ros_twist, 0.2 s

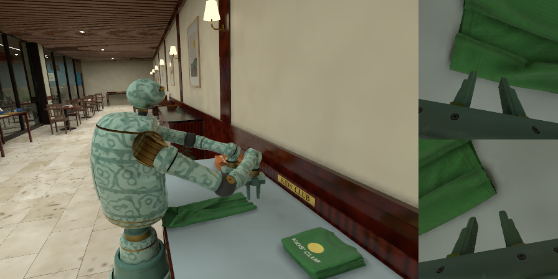R 567 -121 87, 4 0 -100, 97 -24 4, 37. L 524 50 80, -3 3 -100, -100 -8 3, 38. Base. Camera -28 -1114 659, 34 91 -23, 94 -35 -3

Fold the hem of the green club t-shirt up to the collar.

right_twist: {linear: {x: 0.015, y: 0.070, z: -0.016}, angular: {x: -0.01, y: 0.11, z: 0.47}}
right_gripper: {position: 0.037}
left_twist: {linear: {x: 0.092, y: 0.027, z: -0.012}, angular: {x: -0.02, y: -0.08, z: -0.15}}
left_gripper: {position: 0.038}
cmd_vel: {linear: {x: 0.000, y: 0.000}, angular: {z: 0.00}}
